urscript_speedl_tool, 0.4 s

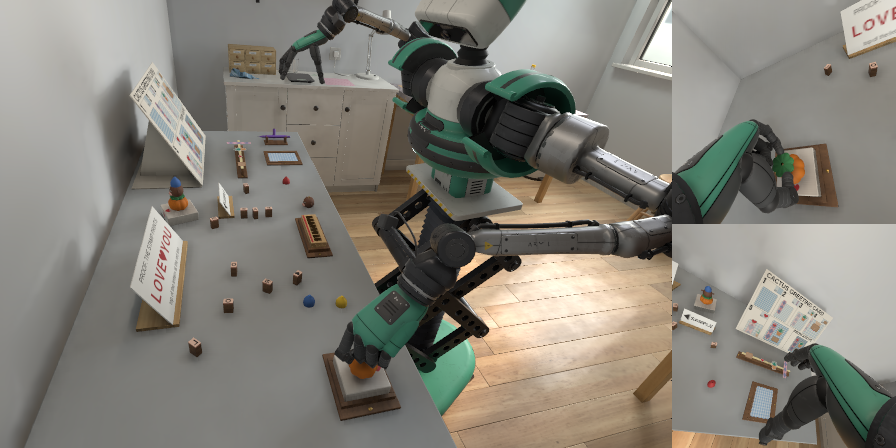R -75 244 1181, -1 100 0, -100 -1 -1, 96, tips 15 -12 123, 21 106 124, 4 106 125, -13 107 122, -28 104 102. L 94 479 385, -2 99 12, 78 -6 62, 16, tips 16 -24 108, 18 -65 108, 7 -45 63, -10 -43 56, -22 -42 51. Base. Camera 550, 6 54 84, 99 -10 0

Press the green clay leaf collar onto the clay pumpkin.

speedl(in_tool([0.000, 0.000, 0.000, 0.00, 0.00, 0.00]), a=5) # right
rq_move(0) # right
set_thumb([0.000, 0.000, 0.000]) # right
set_index([0.000, 0.000, 0.000]) # right
set_middle([0.000, 0.000, 0.000]) # right
set_ring([0.000, 0.000, 0.000]) # right
set_little([0.000, 0.000, 0.000]) # right
speedl(in_tool([0.000, -0.001, 0.017, 0.00, 0.00, 0.00]), a=5) # left
rq_move(252) # left
set_thumb([0.000, 0.000, 0.000]) # left
set_index([0.000, 0.000, 0.000]) # left
set_middle([0.000, 0.000, 0.000]) # left
set_ring([0.000, 0.000, 0.000]) # left
set_little([0.000, 0.000, 0.000]) # left
set_base([0.000, 0.000, 0.000])
